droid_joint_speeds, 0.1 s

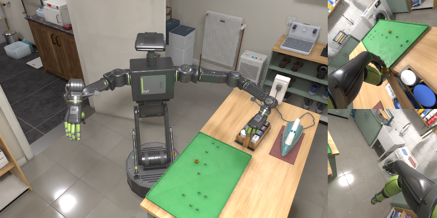R joints 85 57 -40 90 63 -104 27, 522 -395 351, 0 0 -100, 99 -16 0, 96, tips 15 -12 123, 21 106 124, 4 106 125, -13 107 122, -28 104 102. L joints 75 79 -74 56 125 -84 -83, 432 564 126, 2 -2 -100, -54 84 -3, 14, tips 24 -33 123, 23 -65 126, 6 -58 123, -9 -40 60, -21 -40 55. Torso joints 438. Base. Camera 1485 -104 1256, -76 10 -64, 12 99 0

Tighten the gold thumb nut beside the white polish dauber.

[0.00, 0.00, 0.00, 0.00, 0.00, 0.00, 0.00, 0.00, 0.000, 0.000, 0.000, 0.000, 0.000, 0.000, 0.000, 0.000, 0.000, 0.000, 0.000, 0.000, 0.000, 0.000, 0.000, 0.00, 0.00, 0.00, 0.00, 0.00, 0.00, 0.00, 1.00, -0.022, 0.012, 0.011, 0.006, -0.009, 0.012, -0.003, -0.027, 0.017, 0.000, 0.000, 0.000, -0.003, -0.008, -0.012, 0.000, 0.000, 0.000, 0.00]
